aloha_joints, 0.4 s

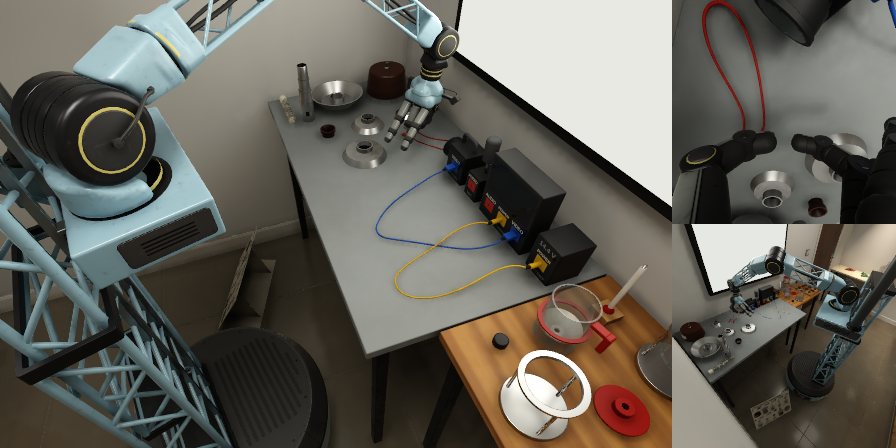R joints -24 72 -26 64 -143 -56 -25, 876 183 873, -7 8 -99, -96 -28 4, 17, tips 0 -21 158, 30 125 157, 0 19 160, -30 123 158. Torso joints 645. Base. Camera 119 -599 1562, 33 61 -72, 84 -54 -6
[-0.422, 1.250, -0.462, 1.110, -2.489, -0.981, -0.445, 0.11, 0.000, -0.021, 0.158, 0.030, 0.125, 0.157, 0.000, 0.019, 0.160, -0.030, 0.123, 0.158, 0.645, 0.000, 0.000, 0.000]

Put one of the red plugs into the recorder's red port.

[-0.436, 1.421, -0.542, 0.766, -2.466, -1.164, -0.597, 0.11, 0.000, -0.021, 0.158, 0.030, 0.126, 0.156, 0.000, 0.019, 0.160, -0.030, 0.126, 0.156, 0.644, 0.000, 0.000, 0.000]
